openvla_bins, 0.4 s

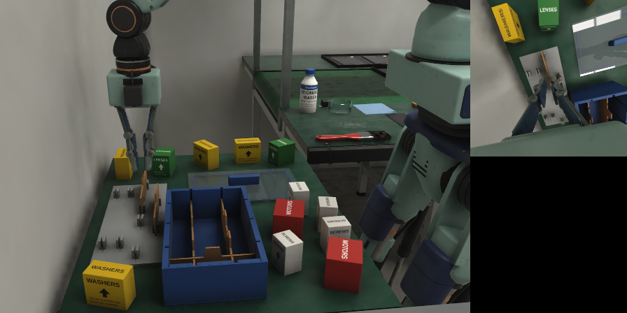R -192 7 913, -1 92 39, 99 -4 11, 13. Camera 1217, 0 -92 -39

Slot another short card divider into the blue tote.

129 140 133 128 128 128 24
